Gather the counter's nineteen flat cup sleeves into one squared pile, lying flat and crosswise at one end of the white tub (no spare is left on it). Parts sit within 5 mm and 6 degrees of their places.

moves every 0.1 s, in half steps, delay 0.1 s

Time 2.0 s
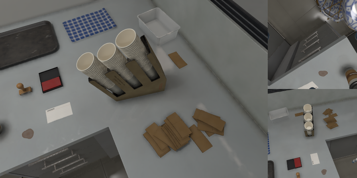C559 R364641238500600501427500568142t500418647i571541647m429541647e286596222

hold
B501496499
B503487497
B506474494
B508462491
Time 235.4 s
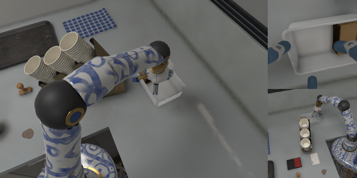C559 R519666355510596527530471591078t500453647i540523646m459524647e458578284

R498512462539576517500t500502500i498499500m502499500
R498514462541576520500t500503500i497498500m503498500
R500514461542574524500t500501501i501500501m500500501
R497516465541570527500
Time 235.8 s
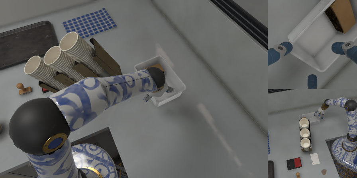C559 R519668348517587546576458550071t500456647i537521646m462522647e455574272

R499532474541562527500
R502550486537552525500
R508562501525534519500
R510566518512518511500
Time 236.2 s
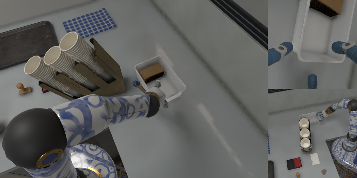C559 R520678345523577559594467507072t500456647i538522647m462522647e457574271

R508568526
R508564529
R507554524e524528559
R505544521
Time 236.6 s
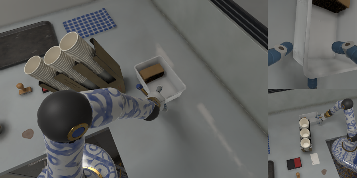C559 R521691350523577559595469504072t500456647i538522647m462522647e465579284

R502526513
R502508506502500499500
hold
hold
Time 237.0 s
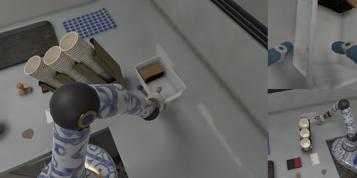C559 R522694351523577560595468504072t500456647i538522647m462522647e466581288

R502500506
R504500512
R504500517
R505500518
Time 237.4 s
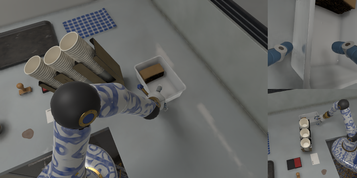C559 R522694353523577560595468504072t500456647i538522647m462522647e466582289

R504498519502500499500m500500499
R503498525503500498500
R501500533503498498500
R503500542506498498500
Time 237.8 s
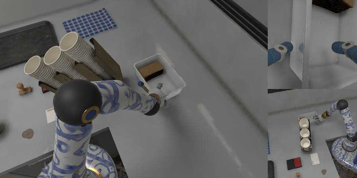C559 R523694358524576561594467504072t500456647i538522647m461522646e467583291

R505498548508498497500
R505498555508498497500m501500500
R504498558509498496500
R505498560509498496500
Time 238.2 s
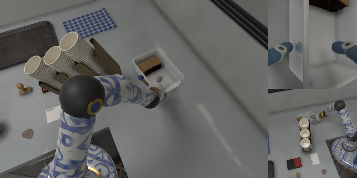C559 R524694370524572565594465503072t500456647i538522647m461522646e467587297

R507498559509498496500m502500500
R505498560510498498500
R506500557509498496500
R506498554508498497500t500500499
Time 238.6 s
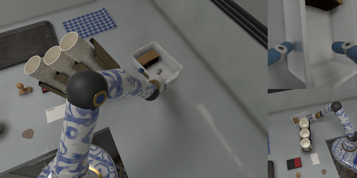C559 R525694382525567570593463503072t500456647i538522647m462523646e468591303

R503498547508500497500
R504498537506500498500
R502498528506500498500m500499500
R504500519
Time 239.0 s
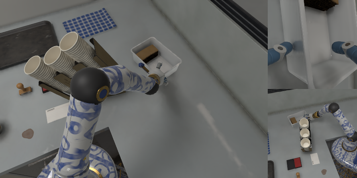C559 R526694390525564573592462501072t500456646i538522647m462523646e468595307

hold
R500500503
hold
Rt500501501
R498498497
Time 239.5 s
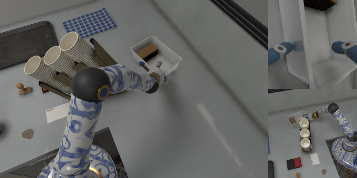C559 R526694392526563573592462501072t500456646i538522647m462522646e468595308

R488490486500502503500
R475478471500504507500
R461466454499506513500
R452462448498510518500t500499500
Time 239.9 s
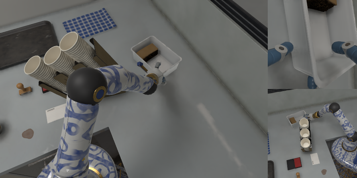C559 R521690386524564573594466499071t500457647i538522647m462522646e465590303

R447466474498516528500
R450474508497520534500e512476455
R463486538495522535500e532494475
R474492553497520534500e527510503
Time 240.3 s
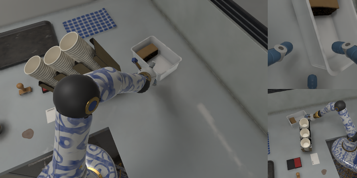C559 R511685386519570568598487486072t500456647i538522647m462522646e466584294

R478498562497522534500
R478500567494522533500
R477504565493524532500
R479506561494524529500
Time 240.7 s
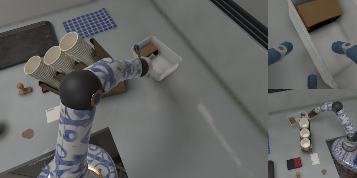C559 R507685399512576564595509471072t500456647i538522647m462522646e462590304

R485518555496518522500
R489532544498512514500
R496540532
R497538524501502502500
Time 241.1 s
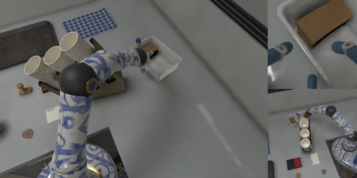C559 R504691409509579560591519462072t500456647i538522647m462522646e459598314

R499526513
R501510504
hold
hold
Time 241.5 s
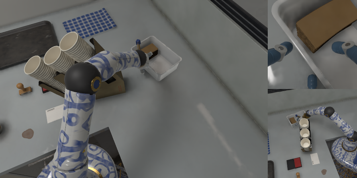C559 R504694411509579561590519462072t500456647i538522647m462522646e461600316

hold
R505500504
R509500506
R510500508
R510498508
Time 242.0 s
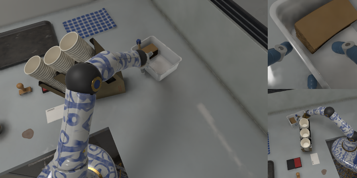C559 R505694411509579561590519462072t500456647i538522647m462522646e461601316

R514500510
R518500512501504502500
R523500516t500500499
R527500520504506502500t500501499
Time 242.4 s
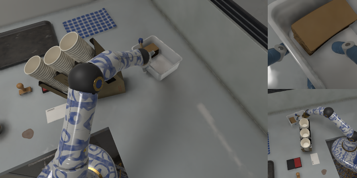C559 R508694414509579561590520461072t500455647i538522647m462522646e462604318

R534500525504506502500
R536500526504508502500
R538500527504508502500
R538500527505508504500
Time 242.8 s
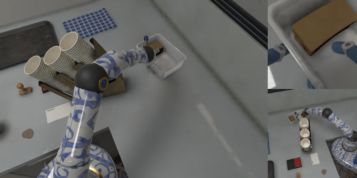C559 R515694419511578562588522457072t500456646i538522647m462522646e465610322

R538500527505508504500
R537500525504508502500
R532500524504506502500
R528500519t500500501
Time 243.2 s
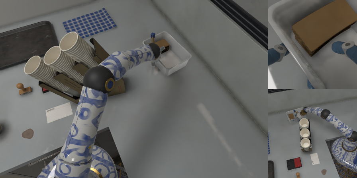C559 R523694424512576563585525453072t500456646i538522647m462522646e469617325

R521500512503504500500
R514498510
hold
hold
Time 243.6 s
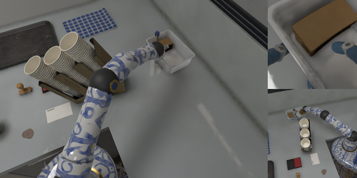C559 R527694427513576564583527452072t500456647i538522647m462522646e471621326

R500500500t500500499
hold
R498500497
R485494482
R474486462
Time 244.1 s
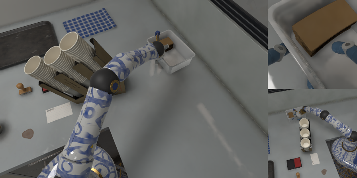C559 R526694426513576564583527452072t500456646i538522647m462522646e470618325

R486468449
R507454444500498500500
R522454438501492492500
R525462431502482482500
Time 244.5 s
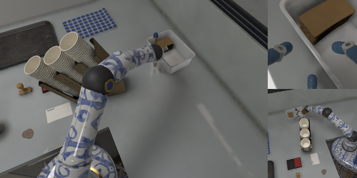C559 R525687416513575565584526453072t500456646i538522647m462522646e470605317

R524478427504472468500e526444436
R521492426504464458500
R521502432505464455500
R519502440503466456500
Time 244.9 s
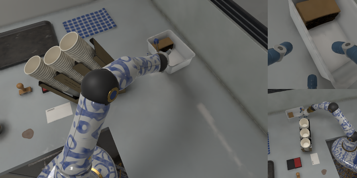C559 R530683401518569571596505471072t500456646i538522647m462522646e478595302

R525510456503470459500
R532522480501472463500
R541532506501478470500
R543534523501486477500
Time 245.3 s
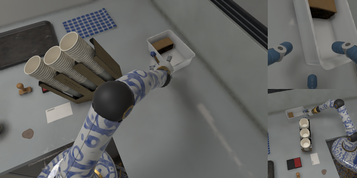C559 R536686394521562575597478491072t500456646i538522647m462522646e485596298

R538532530501490484500
R534528527501492487500
R524520520501494492500
R511508509501498494500
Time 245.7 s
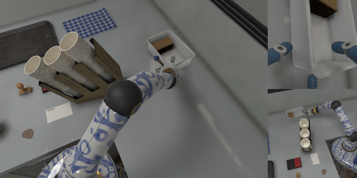C559 R544693400522559577594467498072t500456646i538522647m462522646e489604304

hold
hold
hold
R500500507
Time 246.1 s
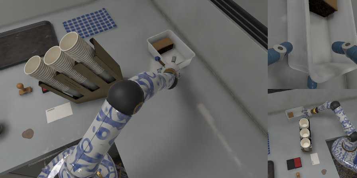C559 R544693400523559578594466498072t500456646i538522647m462522646e489604304

R500500514
R500500517
R499500516
R494498516504502502500
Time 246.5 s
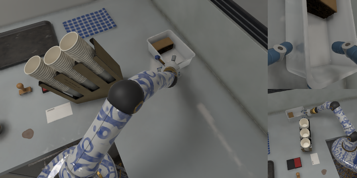C559 R544693403523559578594466498072t500456646i538522647m462522646e489606305

R494500519505504504500
R492500527506502501500
R490500534507502500500
R488498542507502500500
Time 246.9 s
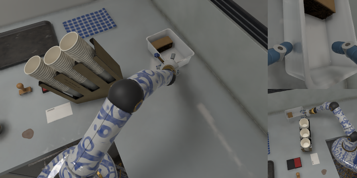C559 R543693408524556579594467495072t500456646i538522647m462522646e489608308

R489500547506502498500
R488498552506500498500
R487500551504502499500
R487498551507502500500m500500501
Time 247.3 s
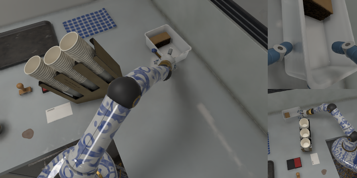C559 R541693418525553581594467493072t500456646i538522647m462522646e487613313

R487500548
R489500544506500498500
R493498535507502500500m501499500
R493498525507502500500
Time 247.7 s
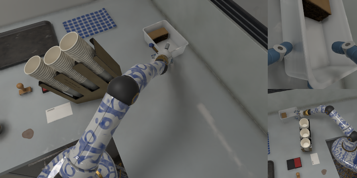C559 R538693427525550583594467491073t500456646i538522647m461523647e485618318

R495498518506502498500
hold
Rm502499499
hold
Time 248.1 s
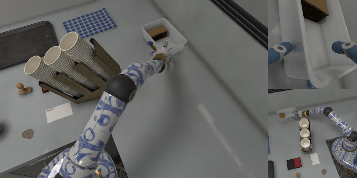C559 R537693430527547584594467489073t500456646i538522647m461522647e484620320

R500498500
hold
R499500506503498500500t500501501m501500500
R498500514504498499500
R494500523506498498500
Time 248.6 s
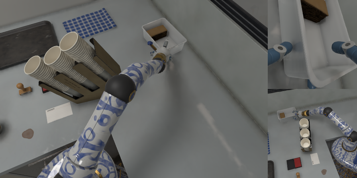C559 R537693432526546585594467489072t500456647i538522647m462522646e484621320

R492500530506498498500
R492500537506500498500
R491500546506500498500
R488500550506498498500
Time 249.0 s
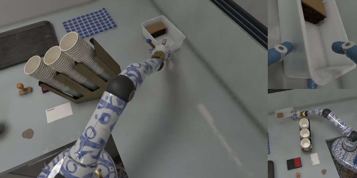C559 R535693439526542587593466489072t500456647i538522647m462522646e483627323

R488500550506498498500
R490500549506498498500
R489500547506498498500t500500499
R493498539506498498500
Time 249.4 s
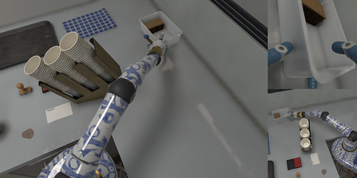C559 R533693450525539589593465489071t500457647i538522647m462522646e484638326

R495498531506500498500e511546505
R496500522506500498500e508538504
R499500516506498498500e499530508
Rm500499500e496516505
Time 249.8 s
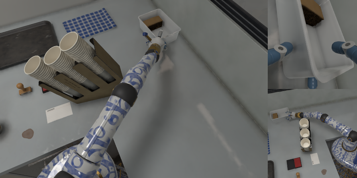C559 R532693454525535590593465488071t500456646i538522647m462522646e485645327

R498500504
hold
hold
hold
R493492483t500502500i497499499
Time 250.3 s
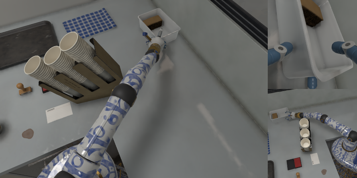C559 R532693455525535590593465488071t500456646i538522647m462522646e484646328

R487482460i496498499m503498500
R487470436t500506500i492496499m508496499
R484466418t500507499i491495498m510494498
R482464405497500502500t500501500i499500500m501500500
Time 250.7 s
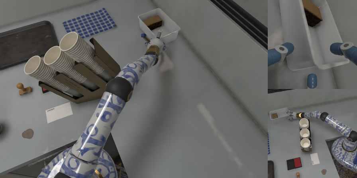C559 R529689446525534591593465488061t500461646i532519646m467519646e478626325

R478466398492500503500i504502501m497502501e480388451
R473470389483500504500
R469472380477498506500
R465474370471498508500
